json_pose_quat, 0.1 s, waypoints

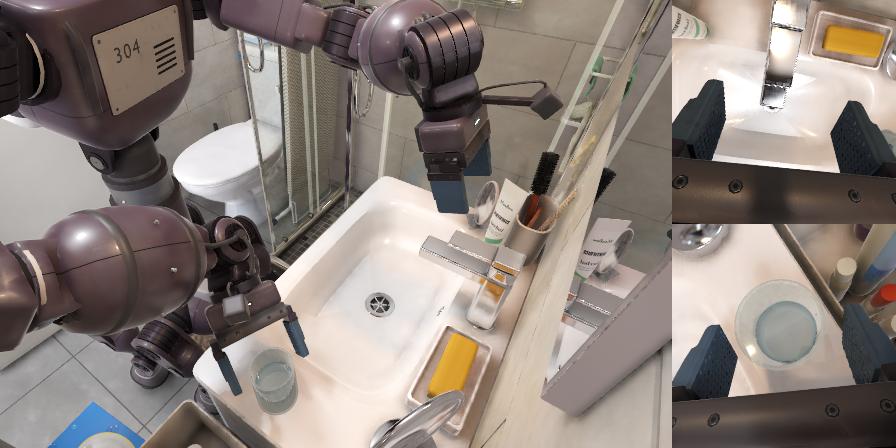R 553 -335 163, 59 -47 -65, -62 -79 1, 86. L 748 -91 343, 37 -9 -92, -24 -97 0, 86. Camera 717 -529 650, -24 69 -69, 94 33 1
{"right": {"position": [0.553, -0.335, 0.163], "rotation": [0.139, 0.861, -0.294, 0.392], "gripper": 0.086}, "left": {"position": [0.748, -0.091, 0.343], "rotation": [0.022, 0.974, -0.118, 0.194], "gripper": 0.086}}

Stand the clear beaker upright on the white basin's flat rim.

{"right": {"position": [0.531, -0.317, 0.209], "rotation": [0.138, 0.860, -0.292, 0.394]}, "left": {"position": [0.748, -0.090, 0.343], "rotation": [0.024, 0.972, -0.125, 0.198]}}
